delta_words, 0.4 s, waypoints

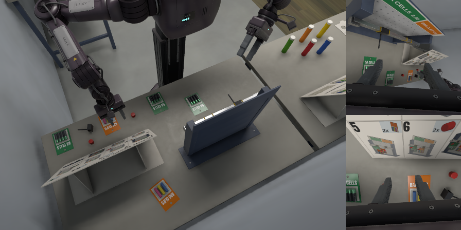R -248 891 414, 13 98 -15, -86 4 -52, 47. L 262 630 550, -42 68 -60, -60 -70 -38, 82. Base. Camera 1828, 0 90 44, 100 0 0

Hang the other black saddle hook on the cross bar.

R left 134 down 48 away 12 cw 23 tipleft 2 L left 39 down 73 away 18 tipaway 18 ccw 16 tipleft 6 B500500500
